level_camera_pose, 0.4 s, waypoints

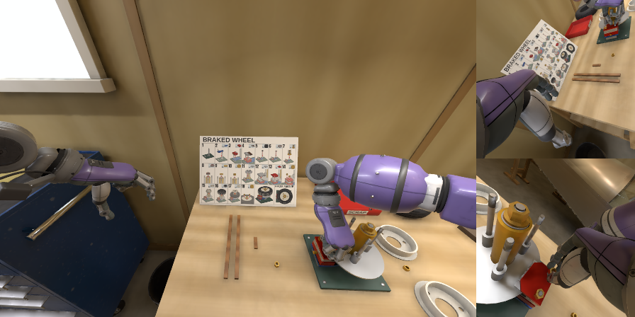R 252 449 234, 0 100 0, 13 0 -99, 3, tips 15 35 125, 24 55 126, 6 52 125, -11 43 55. L -263 306 268, 0 100 0, -72 0 -69, 75, tips 15 -2 125, 24 -92 126, 7 -92 126, -10 -40 66. Base. Head 1 33. Camera 1373, 0 54 84, 100 0 0
R563612308500600500513500401003t500500500i500500500m500500500r500500500 L434576317500600500428500431075t500500500i500500500m500500500r500500500 B500500500 E500500

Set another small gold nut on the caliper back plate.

R563614308500600500513500401000t501515495i498491497m499496497 L434576317500600500428500431074r500500499 E501499
